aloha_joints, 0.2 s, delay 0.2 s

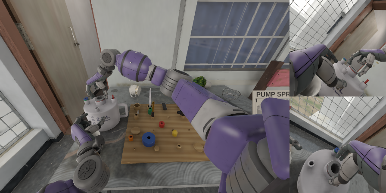R joints 120 46 -69 73 86 -70 -10, 668 -240 175, 0 -2 -100, 83 56 -1, 63, tips 15 7 125, 24 84 125, 6 85 126, -10 40 62. L joints 87 11 -83 106 -35 -75 158, 560 -159 148, 61 -78 -13, -79 -59 -19, 41, tips 15 -8 125, 15 -86 126, 6 -44 75, -10 -40 66. Torso joints 288. Base. Head -48 31. Camera 182 -67 443, 58 -64 -51, -74 -67 0
[1.515, 0.187, -1.448, 1.850, -0.605, -1.301, 2.753, 0.43, 0.015, -0.008, 0.125, 0.015, -0.086, 0.126, 0.006, -0.044, 0.075, -0.010, -0.040, 0.066, 2.103, 0.803, -1.201, 1.272, 1.506, -1.224, -0.169, 0.65, 0.015, 0.007, 0.125, 0.024, 0.084, 0.125, 0.006, 0.085, 0.126, -0.010, 0.040, 0.062, 0.288, 0.000, 0.000, 0.000, -0.838, 0.535]

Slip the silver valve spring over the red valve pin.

[1.515, 0.186, -1.448, 1.850, -0.605, -1.301, 2.753, 0.43, 0.015, -0.008, 0.125, 0.016, -0.085, 0.125, 0.006, -0.044, 0.075, -0.010, -0.040, 0.066, 2.135, 0.802, -1.184, 1.247, 1.520, -1.267, -0.188, 0.42, 0.015, 0.020, 0.125, 0.024, 0.075, 0.126, 0.006, 0.075, 0.126, -0.010, 0.040, 0.066, 0.288, 0.000, 0.000, 0.000, -0.836, 0.535]
